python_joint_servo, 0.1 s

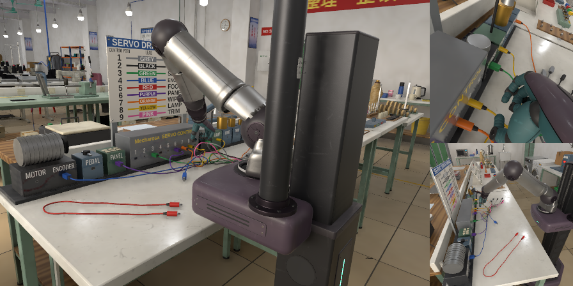R joints -12 54 -52 96 35 18 50, 572 -299 84, 33 3 -94, 0 -100 -4, 11, tips 17 29 106, 17 66 108, 7 43 74, -10 40 66, -21 39 59. Torso joints 649. Base. Camera -305 611 403, 63 -74 -25, -75 -66 4
arm.servo_j([-0.205, 0.939, -0.913, 1.668, 0.619, 0.321, 0.879])
arm.gripper.move(0.011)
arm.move_thumb(0.017, 0.029, 0.106)
arm.move_index(0.017, 0.066, 0.108)
arm.move_middle(0.007, 0.043, 0.074)
arm.move_ring(-0.010, 0.040, 0.066)
arm.move_little(-0.021, 0.039, 0.059)
torso.move(0.649)
base.move(0.000, 0.000, 0.000)

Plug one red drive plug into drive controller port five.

arm.servo_j([-0.231, 0.940, -0.929, 1.699, 0.618, 0.275, 0.885])
arm.move_thumb(0.017, 0.028, 0.106)
arm.move_index(0.017, 0.066, 0.107)
arm.move_middle(0.007, 0.044, 0.073)
arm.move_ring(-0.010, 0.041, 0.065)
arm.move_little(-0.021, 0.039, 0.060)
